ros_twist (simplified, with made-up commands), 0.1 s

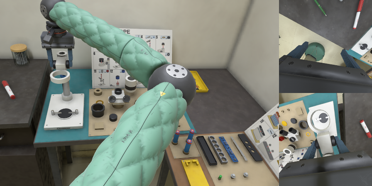R 877 -66 224, 0 -1 -100, -24 97 0, 60. L 671 239 254, 0 0 -100, 50 -87 0, 110. Camera 117 -381 680, 81 0 -59, 7 -99 10

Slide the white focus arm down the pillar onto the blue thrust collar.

right_twist: {linear: {x: 0.000, y: 0.003, z: -0.057}, angular: {x: 0.00, y: 0.00, z: 0.00}}
right_gripper: {position: 0.050}
left_twist: {linear: {x: 0.000, y: 0.000, z: 0.000}, angular: {x: 0.00, y: 0.00, z: 0.00}}
left_gripper: {position: 0.110}
